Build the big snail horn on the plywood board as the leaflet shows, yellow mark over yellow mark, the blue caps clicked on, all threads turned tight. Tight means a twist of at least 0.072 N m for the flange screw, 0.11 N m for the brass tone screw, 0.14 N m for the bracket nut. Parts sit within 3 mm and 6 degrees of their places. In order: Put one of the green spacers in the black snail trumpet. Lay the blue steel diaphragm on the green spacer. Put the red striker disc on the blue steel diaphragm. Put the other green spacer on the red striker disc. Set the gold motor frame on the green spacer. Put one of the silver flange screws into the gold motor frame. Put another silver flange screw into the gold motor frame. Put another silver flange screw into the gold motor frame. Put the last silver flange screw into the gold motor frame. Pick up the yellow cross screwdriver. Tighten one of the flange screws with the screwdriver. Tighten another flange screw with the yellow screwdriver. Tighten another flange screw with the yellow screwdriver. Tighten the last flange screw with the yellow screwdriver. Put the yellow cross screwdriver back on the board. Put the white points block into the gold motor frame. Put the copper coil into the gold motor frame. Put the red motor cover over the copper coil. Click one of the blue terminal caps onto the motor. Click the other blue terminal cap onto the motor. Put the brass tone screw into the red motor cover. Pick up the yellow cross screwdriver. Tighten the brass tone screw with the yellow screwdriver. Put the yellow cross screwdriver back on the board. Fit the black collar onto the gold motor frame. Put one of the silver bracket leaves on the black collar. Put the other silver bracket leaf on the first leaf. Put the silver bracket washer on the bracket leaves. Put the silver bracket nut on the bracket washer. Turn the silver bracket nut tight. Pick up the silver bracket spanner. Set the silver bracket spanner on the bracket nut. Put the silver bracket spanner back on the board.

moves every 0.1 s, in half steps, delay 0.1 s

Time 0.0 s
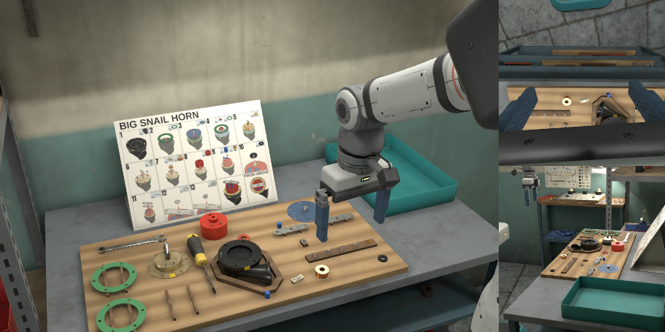C530 R547638435500600501409500458110e578542355

hold
B503500499
B511500497
B521500493
B531500489
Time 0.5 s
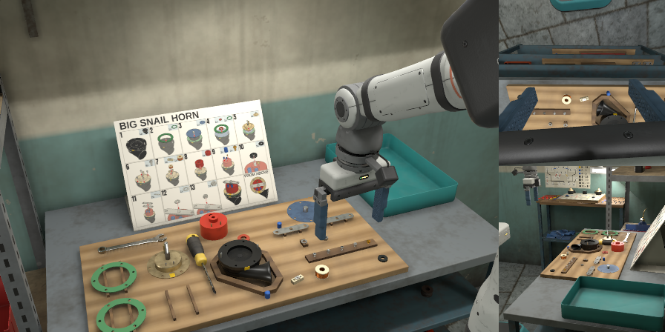C530 R546638437500600501409500458110e577542357

B539499484
B546499480
B549499478
B550499477
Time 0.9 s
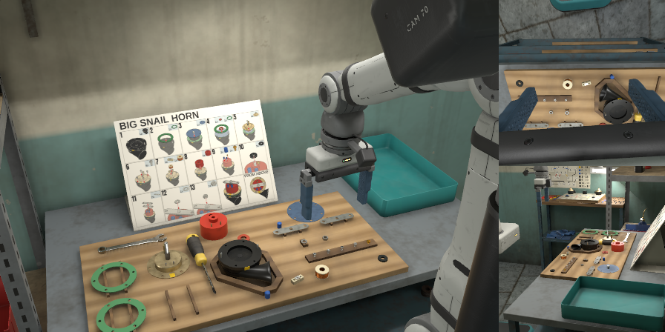C530 R542638453500600501408500460110e572542370

B547498477
B542498479
B534498484
B524498490
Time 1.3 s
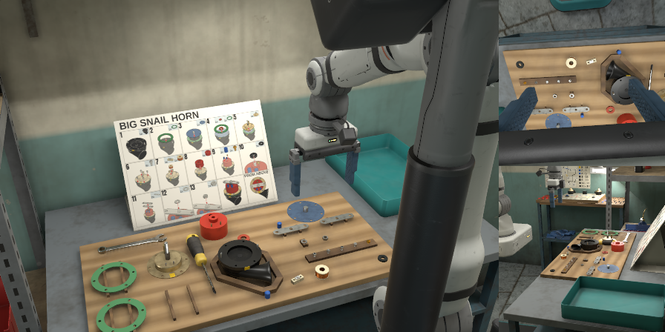C530 R539638472500600500406500465110e565542388

B513497495
hold
hold
hold
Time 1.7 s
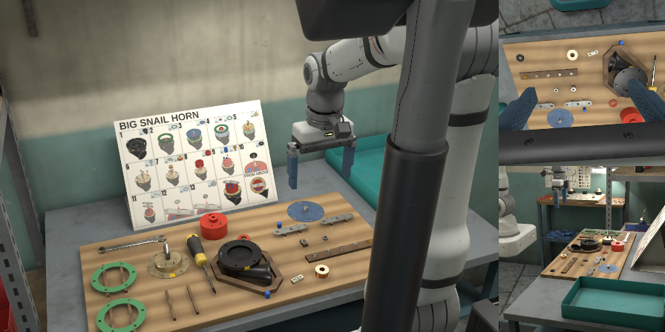C530 R539638476500600501406500466110e563542394

hold
hold
hold
R482502495 B500500500
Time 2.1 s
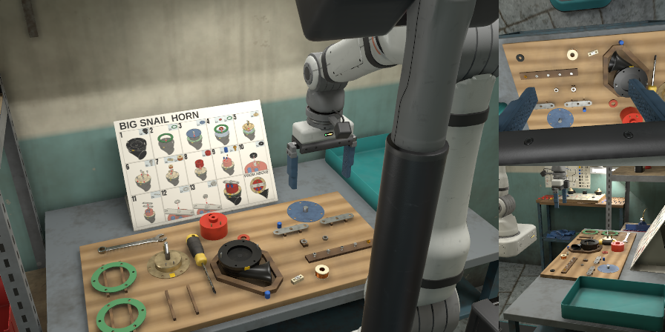C530 R538638476500600501406500466110e563542394

R456510490
R424530481
R401550476
R387562471
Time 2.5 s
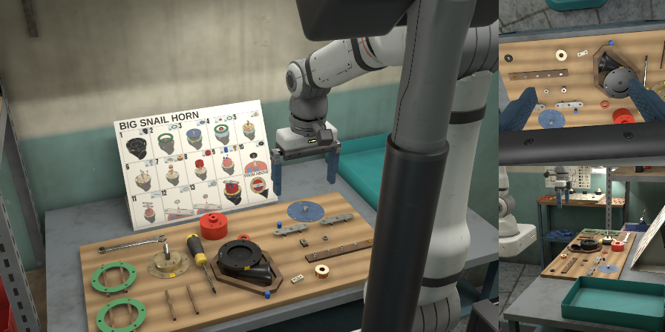C530 R528642473500600501406501466110e562542396

R383566471
R382566468
R381566470
R381564470
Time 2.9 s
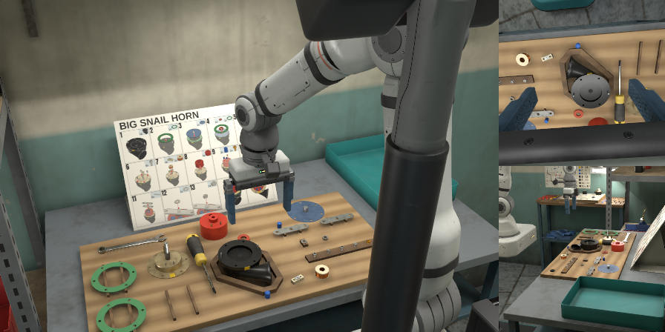C530 R504655468501600501406501466110e553544406

R383566471
R383566471
R380566471
R380566471
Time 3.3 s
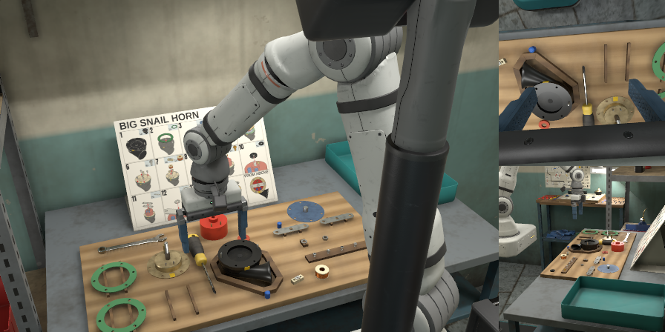C530 R481668462501600501406501466110e537548416

R380566471
R381566470
R381566470
R384564472
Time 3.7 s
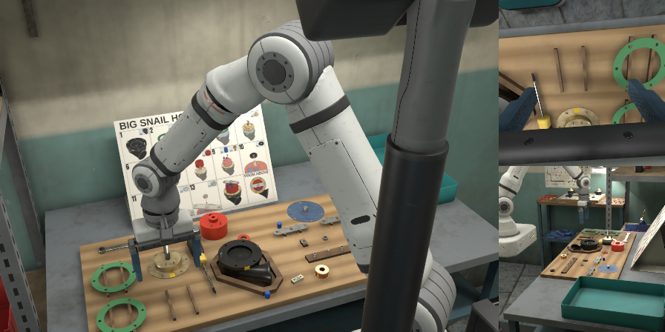C530 R457682456500600501406501466110e517557421

R389560475
R411550479
R434536483
R465518491
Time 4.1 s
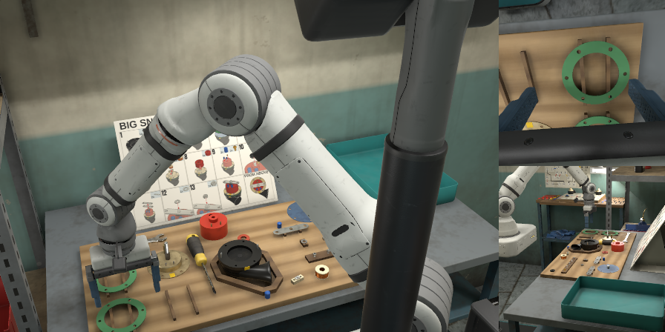C530 R436693451500600500406501466110e500570422

R488506497
hold
hold
hold
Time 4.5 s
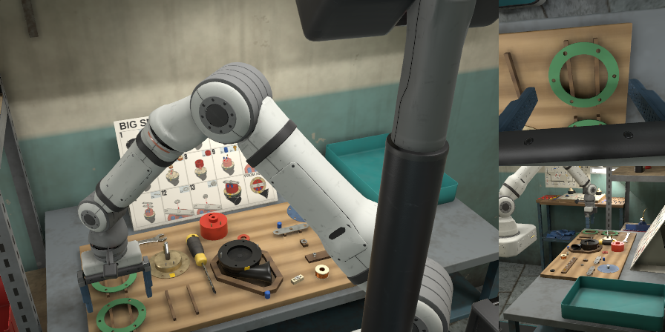C530 R434694450500600500406500466110e496573422

R499518502
R496534502
R496546502498500499500
R494542501
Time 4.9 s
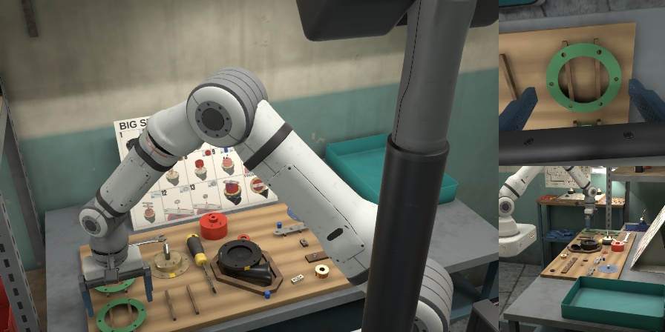C530 R433699450500600500406500466110e495575423

R500534500
R500522500
R500510500
hold
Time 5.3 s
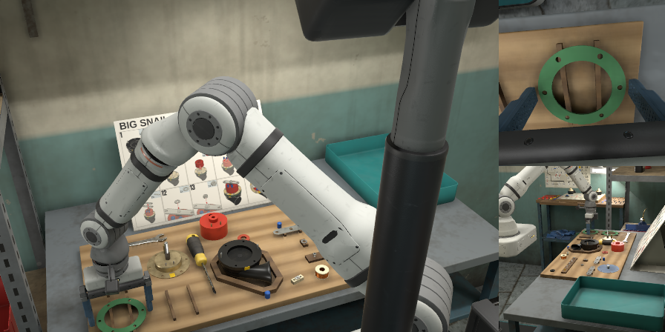C530 R433705450500600500406500466110e491579425

hold
R501500498500500500497
hold
hold
R500500500500500500497
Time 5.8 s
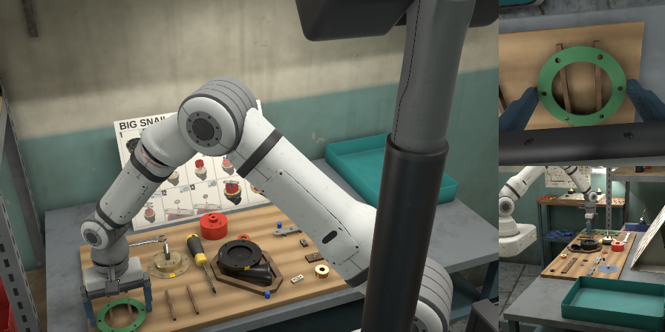C530 R433705450500600500406500466107e491579425

hold
R500500500500500500497
hold
R500498500500500500497
R500498500500500500497
R500500500500500500497
R500500500500500500497
R500500500500500500497
R500498500500500500497
R500500500500500500497
R500500500500500500497
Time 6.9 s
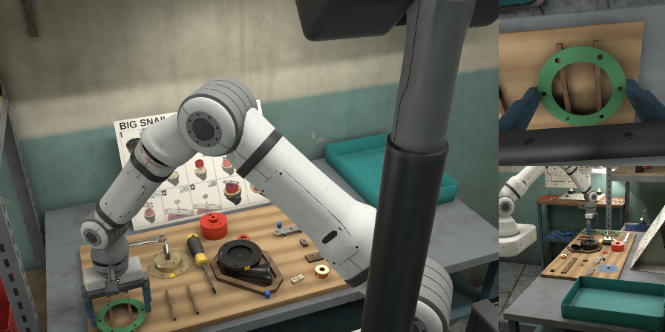C530 R433705450500600500406500466103e491579425

R500494500500500500497
R500484500500500500497
R505466503500500500497
R514450507500500500497
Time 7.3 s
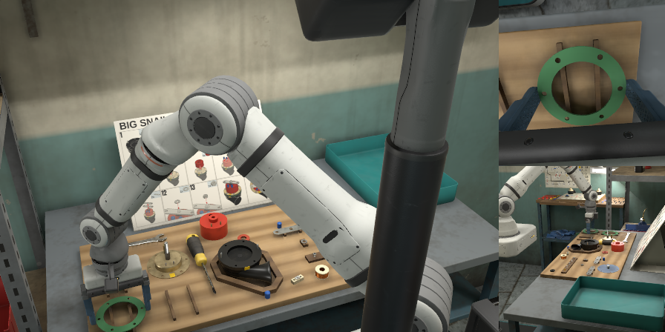C530 R433703450500600500406500466103e492578425

R541448525
R578460549
R605476569
R615482576
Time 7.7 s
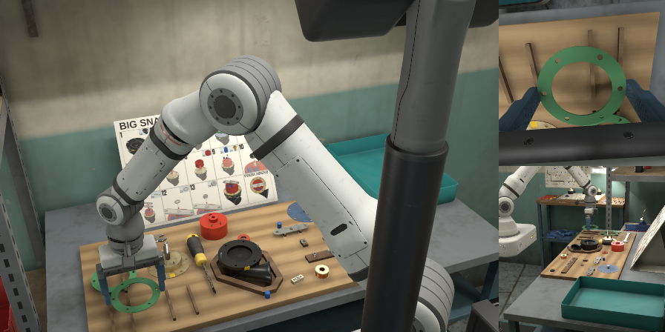C530 R444694457500600500406500466103e500571425

R616484574
R617484573501500498497
R616484574
R615484576
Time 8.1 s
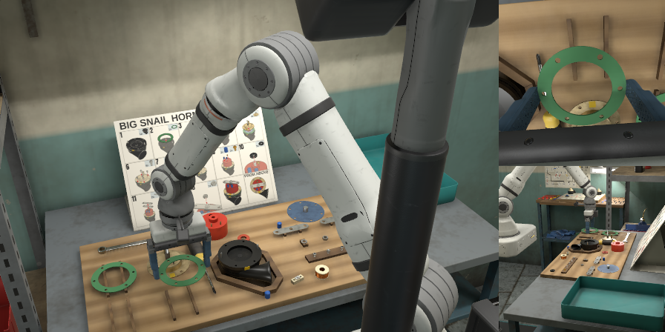C530 R467691472500600499406500466103e513564432

R615484573
R613484572
R595494560
R565514540
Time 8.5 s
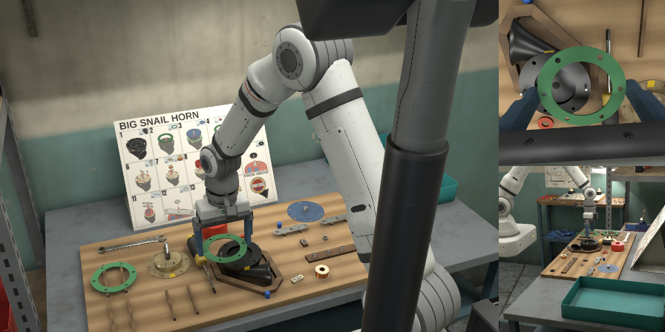C530 R490688487500600500406500466103e526560438

R532522521
R511514509
hold
hold
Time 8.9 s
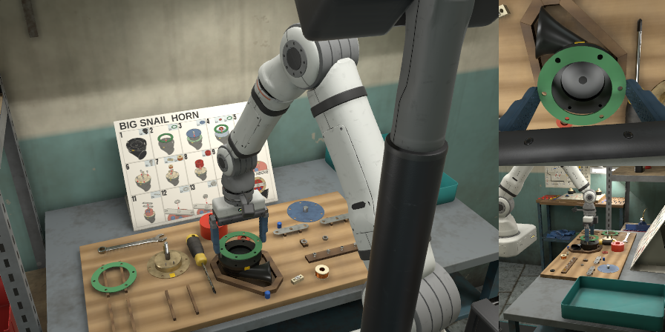C530 R496691491501600500406500466103e529561442

R498500499500500500497
R500500500500500500497
R500500500500500500497
R500504500500500500497
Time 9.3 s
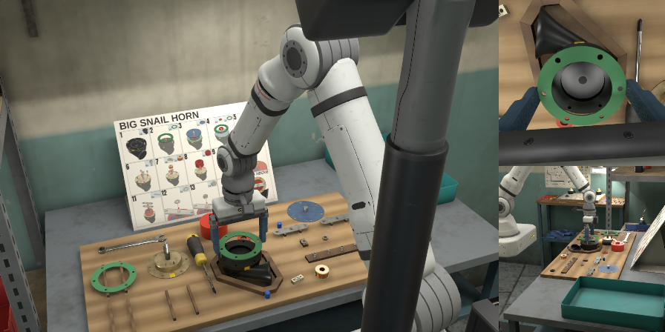C530 R496691491501600500406500466103e529561442

R498512499499500502497
R498518499499500502497
R500516500
R499514502
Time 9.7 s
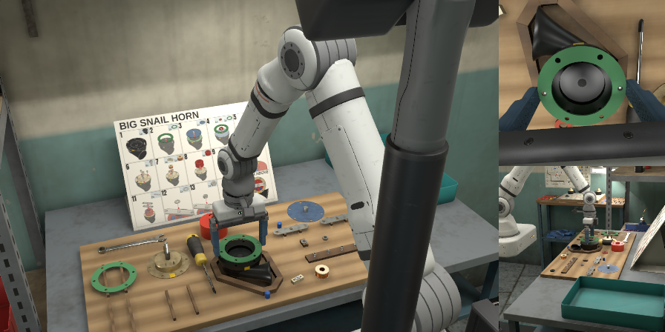C530 R496694491500600499406500466103e529562443

R500514500
R500512500500500500497
R500506500500500500497
hold
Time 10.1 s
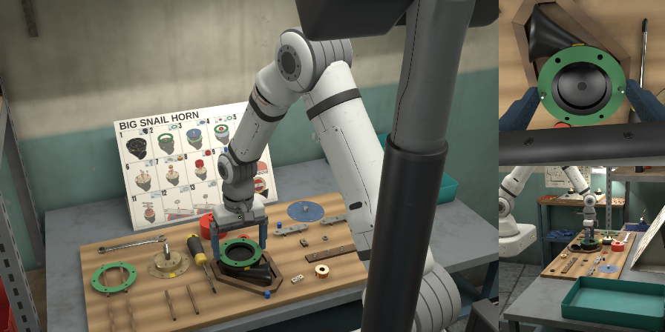C530 R496696491500600499406500466103e528563445

R500500500500500500497
hold
R500500500500500500506
hold
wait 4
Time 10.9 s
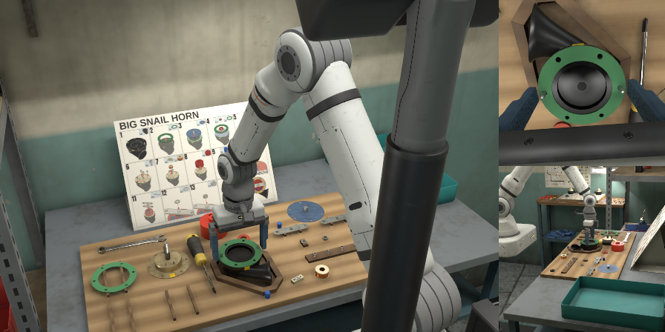C530 R496696491500600499406500466109e527564445

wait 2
R501482498
R503466502
R516462520
R533474541500500500497
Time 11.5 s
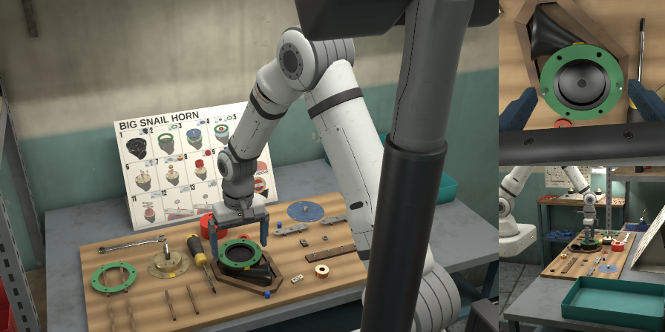C530 R496693491500600499406500466109e529562443

R551492567
R566504584
R576508596500500500497
R577508598501500498497
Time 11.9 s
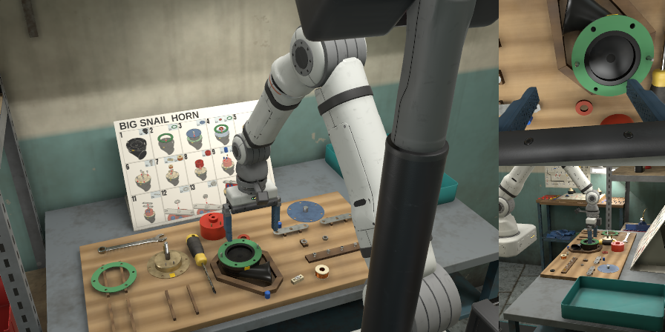C530 R505690503500600499406499466106e534563448

R578508597
R576510596503500499497
R575510597
R575510597502500501497
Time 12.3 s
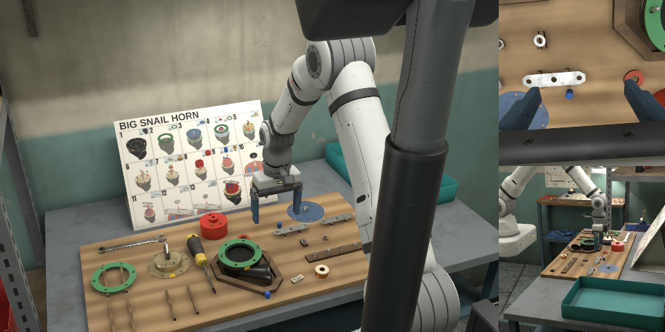C530 R521692523500600499406500466100e541569459

R573508593
R568508586501500498497
R553506568501500498500
R537504549501500498497
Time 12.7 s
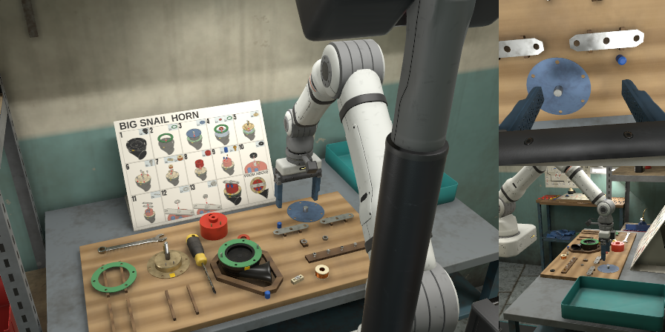C530 R536694541500600500406500466094e549578470

R520502525
R507500507502500501497
hold
R500498500500500500497
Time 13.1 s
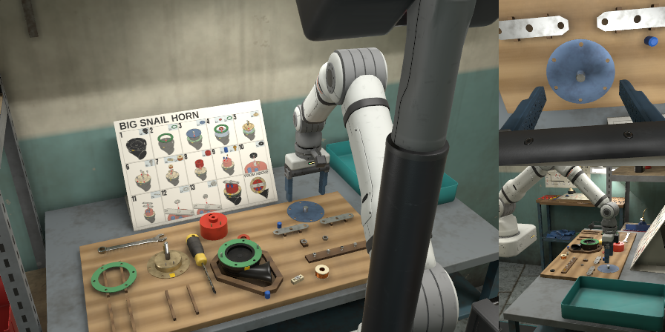C530 R541695548500600500406500466088e551582473

hold
R500500500500500500497
hold
R501500498500500500497
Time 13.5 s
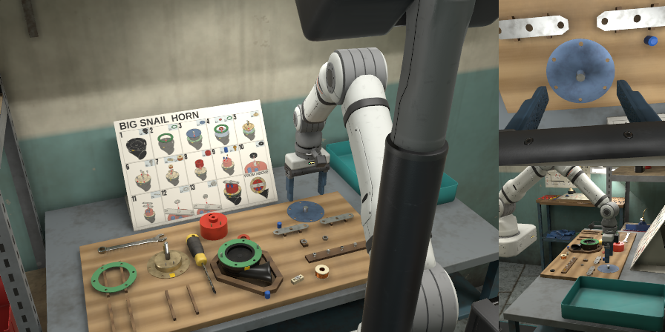C530 R541695548500600500406500466082e551582473

hold
R500500500500500500497
hold
R500498500500500500497
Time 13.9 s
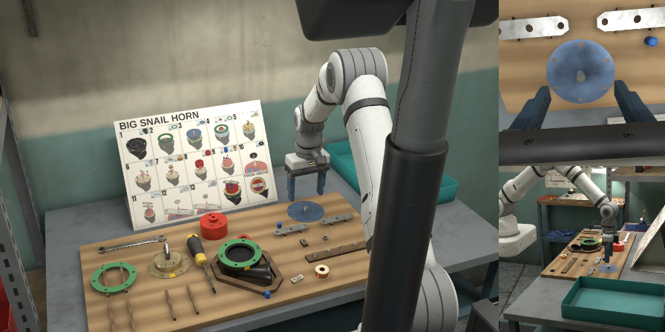C530 R541695548500600500406500466076e551582473

R500500500500500500495
R500500500500500500495
R500500500500500500495
R501508498500494500495
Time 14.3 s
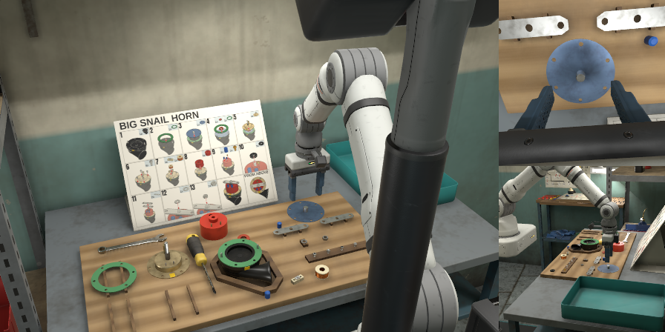C530 R541695548500600500406500466066e551582473

R501522498500486500495
R504534498500482500495
R503540499500482500495
R503538499500488500495
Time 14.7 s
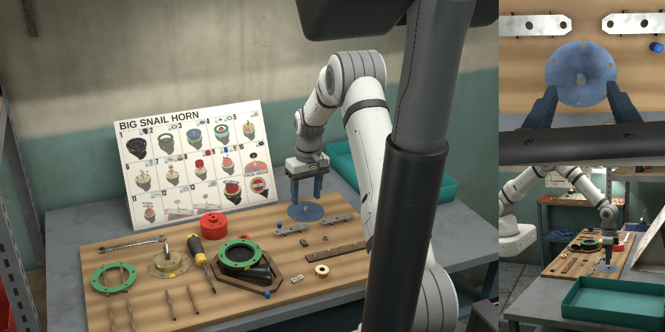C530 R541698548500600500409500459058e551584475

R501536498500494500495
R500524500500498500495
R500510500500500500495
R500500500500500500495
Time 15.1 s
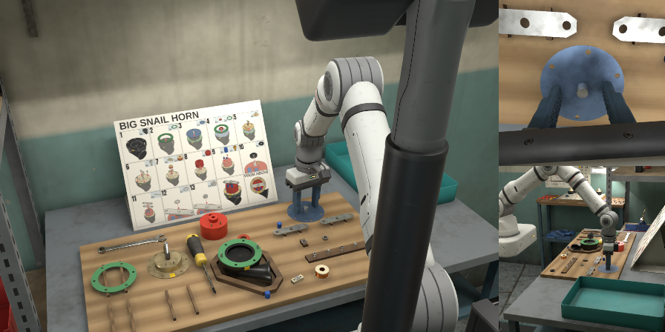C530 R542706548500600500412500453048e551587477

R501500498500500500495
R501500498500500500495
R500500500500500500495
R500498500500500500495
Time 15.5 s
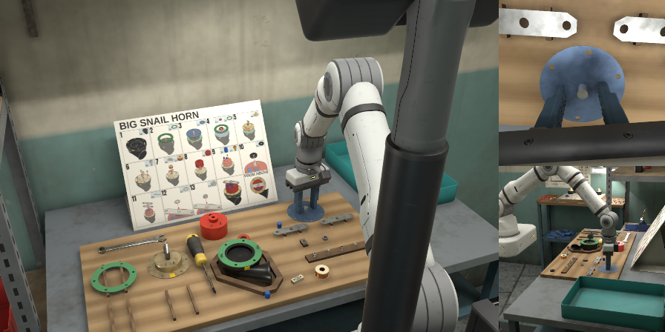C530 R542706548500600500412500453038e551588477

R500500500500500500495
R500500500500500500495
R500500500500500500495
R500498500500500500495
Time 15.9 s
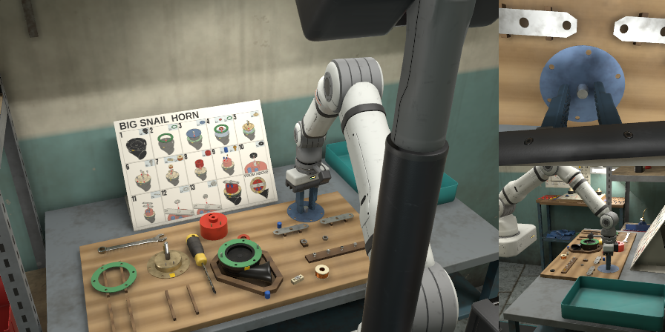C530 R542706548500600500412500453028e551588477

R501498498500500500495
R501500498500500500495
R500500500500500500495
R500500500500500500495
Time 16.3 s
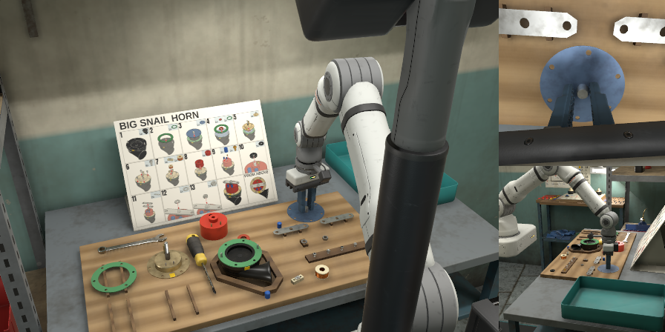C530 R542706548500600500412500453018e551587477

R500500500500500500495
R500500500500500500496
hold
R500500500500500500496
R500500500502500501504
hold
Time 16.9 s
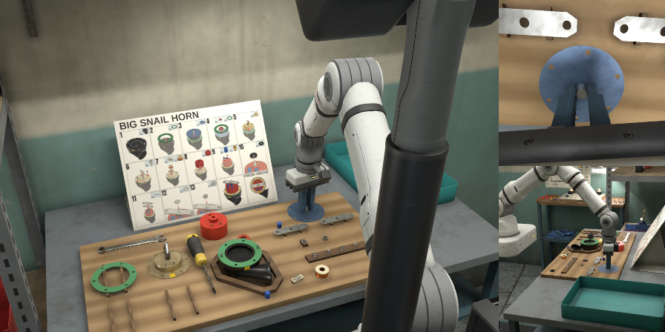C530 R542706548500600500412500453013e551588477

hold
R500488500
R499476497
R493456488500502500500
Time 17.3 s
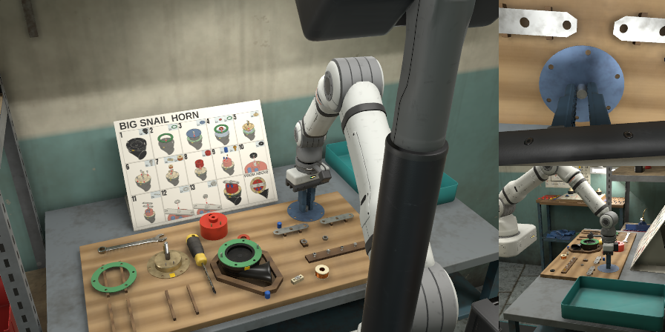C530 R542705548499600500412500453013e551587477

R485444471500506500500
R464450435499514497500
R443468400498522499500
R431478380498526499500
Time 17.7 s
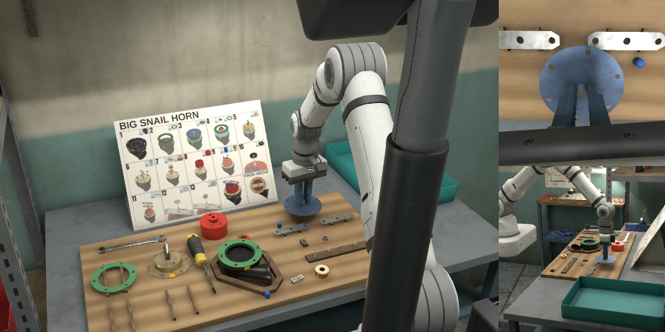C530 R537695539500600500409500459013e550579470

R430480377500526500500
R431480376500526500500
R431482376499528502500
R432482378497526501500
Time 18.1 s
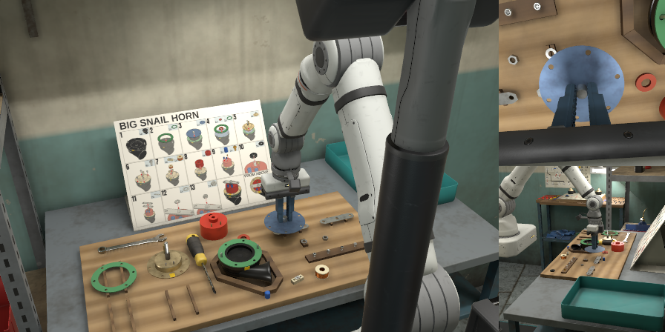C530 R523692514500600501403501477013e543566456

R436484386497524501500
R450490412500520500500
R466498439500516500500
R484504470
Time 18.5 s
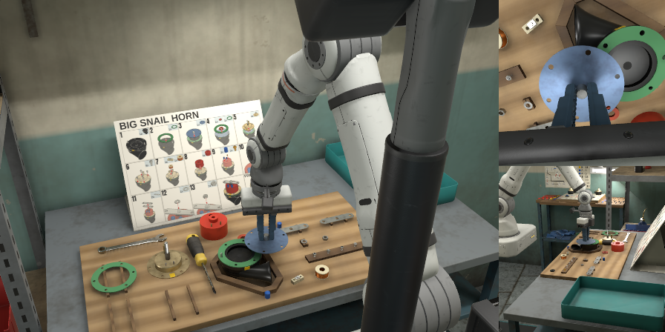C530 R511689494501600501400501492013e538558443

hold
hold
R500498500
hold
R487498498
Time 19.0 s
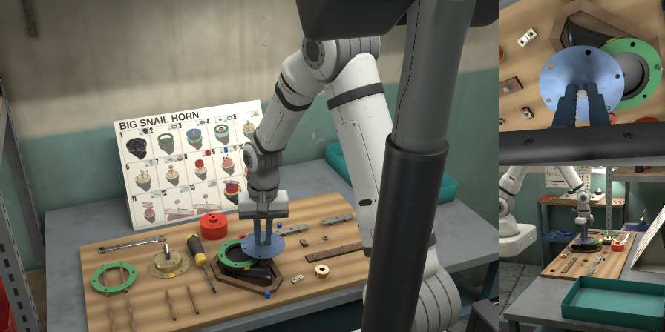C530 R510690492500600500400500495013e537558441

R463498497499500502500
R445498497
R440500496499500502500
R450504496
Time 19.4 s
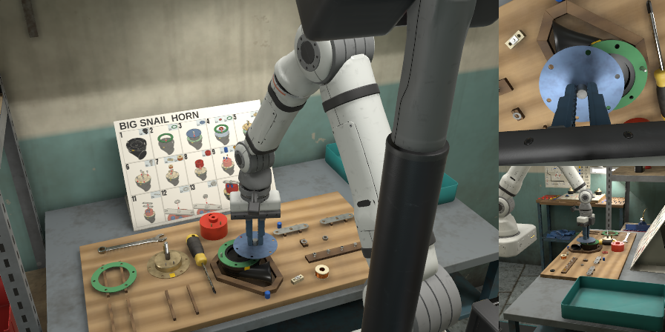C530 R503690491500600500400500495013e534559441

R468508498
R484512499
R496516499
R500518500
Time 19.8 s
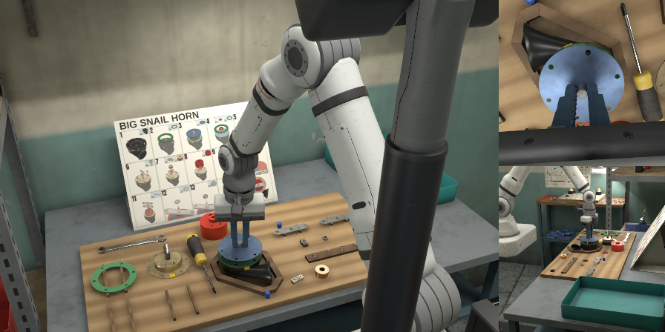C530 R496691491499600499400499495013e530561442

R500516500
R500512500
hold
hold
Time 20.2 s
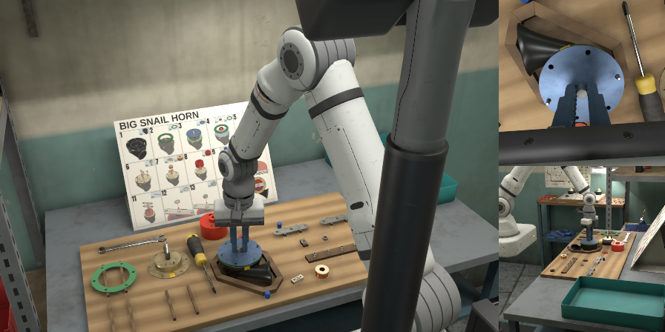C530 R496695491499600499400499495013e528562444

hold
R500500500500500500510
R500500500500500500506
hold
hold
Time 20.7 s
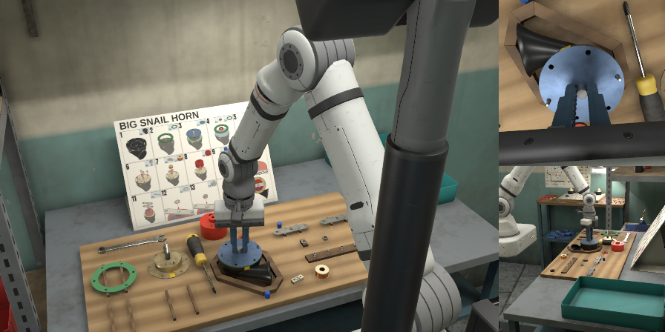C530 R496695491499600500400499495016e528563444

hold
hold
R500486500
R501472503500500500526
R502464516500498500500
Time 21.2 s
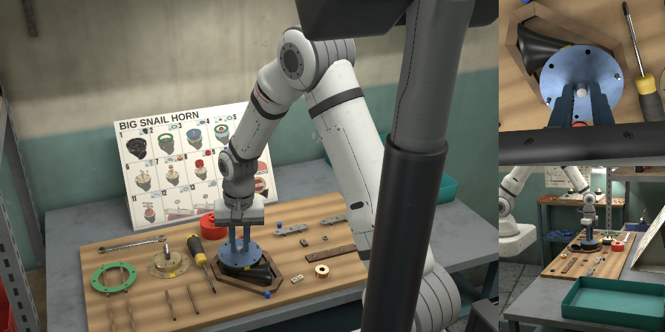C530 R496693491499600499400499495019e528562444

R503468535500494500500
R505490568500490500500
R508512594500486500500
R510528605501484498500
